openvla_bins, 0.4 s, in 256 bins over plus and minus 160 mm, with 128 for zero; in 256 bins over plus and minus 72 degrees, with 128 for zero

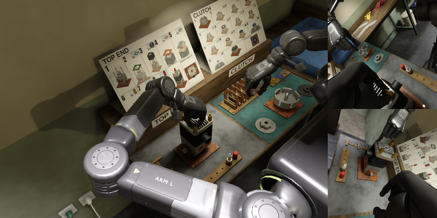R 353 -61 973, 10 68 72, -98 18 -3, 13, tips 15 27 124, 15 67 125, 6 43 74, -10 40 66, -22 40 59. L 114 56 904, 10 69 72, -96 26 -11, 1, tips 16 -35 124, 16 -58 126, 7 -45 63, -10 -42 56, -22 -42 51. Base. Camera 1787, -10 -69 -72

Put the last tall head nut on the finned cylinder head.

128 128 129 128 128 128 35 128 128 128 128 128 128 128 128 128 128 128 128 128 128 128 129 129 128 136 187 190 0 128 128 128 128 128 128 128 128 128 128 127 127 128 128 128 128 128 128
